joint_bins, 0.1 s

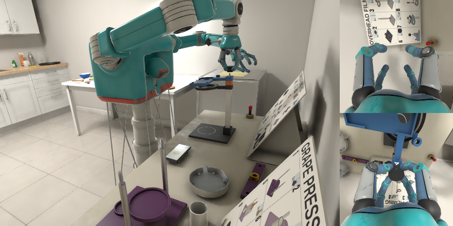R joints 104 31 -75 82 -75 92 -154, 458 -26 310, 2 1 -100, 67 74 2, 25, tips 0 -19 121, 19 0 121, 0 19 121, -19 0 121. L joints 57 86 -56 121 -106 33 -99, 514 266 272, 65 -48 -59, -76 -49 -43, 56, tips 0 34 123, 35 0 123, 0 -35 123, -35 0 123. Torso joints 454. Base. Camera 579 -917 441, -39 86 -34, 92 39 -6

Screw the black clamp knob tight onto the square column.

127 128 127 129 127 127 129 20 128 128 128 128 128 128 128 128 128 128 128 128 128 128 128 128 128 128 128 113 128 128 128 128 128 128 128 128 128 128 128 128 128 128 128 128
